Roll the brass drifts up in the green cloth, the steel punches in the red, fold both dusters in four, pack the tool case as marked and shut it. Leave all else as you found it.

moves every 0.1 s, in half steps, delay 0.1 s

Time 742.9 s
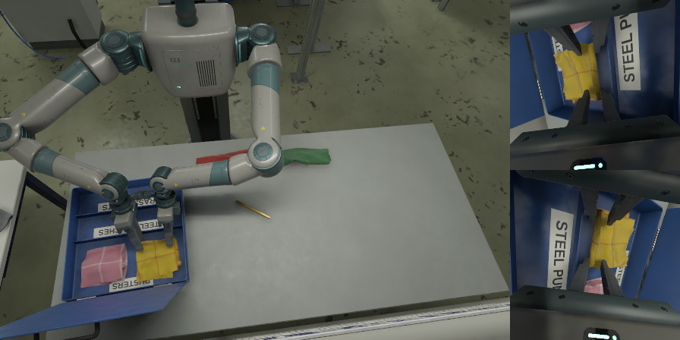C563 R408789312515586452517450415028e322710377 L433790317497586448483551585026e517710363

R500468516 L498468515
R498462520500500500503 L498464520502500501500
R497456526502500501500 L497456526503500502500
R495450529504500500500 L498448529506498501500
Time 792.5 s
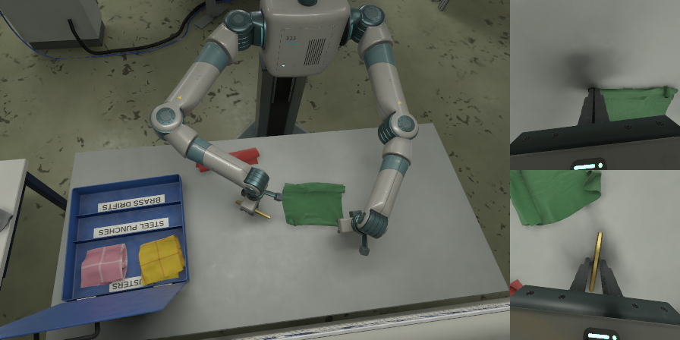C563 R509795350500600500455500411025e438713395 L594793336496596529401500488002e627717396

R501502503500500500493
hold
hold
R501502503500500500494
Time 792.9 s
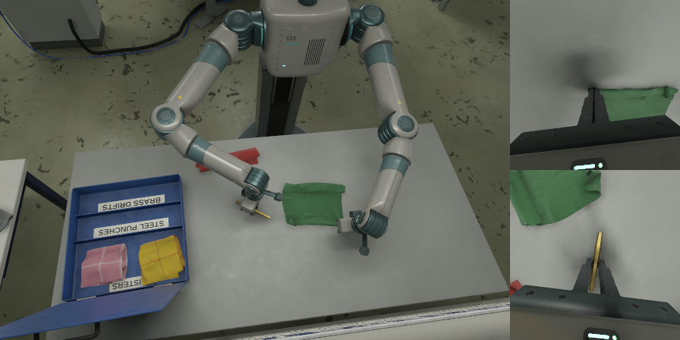C563 R509795350500600500455500411019e438713395 L594793336496596529401500488002e627717396

hold
hold
hold
R501502503500500500493
hold
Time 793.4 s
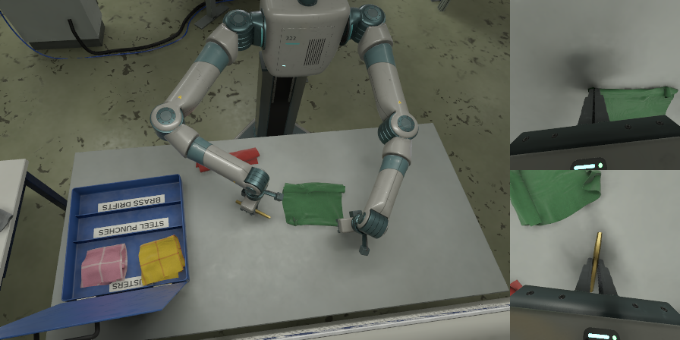C563 R509795350500600500455500411013e438713395 L594793336496596529401500488002e627717396

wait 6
R503496504
R503486504
R504474505
R507462504500498500500
R525456509500494500500
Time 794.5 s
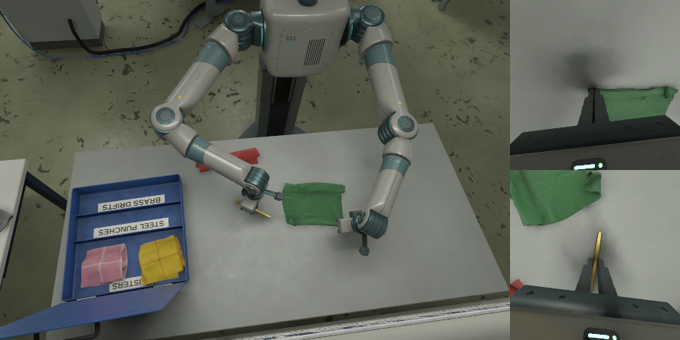C563 R509793350500600500455500411013e438712395 L594793336496596529401500488002e627717396

R545456514500488500500
R571460521500482500500
R588466524500478500500
R599472528500476500500e570492466
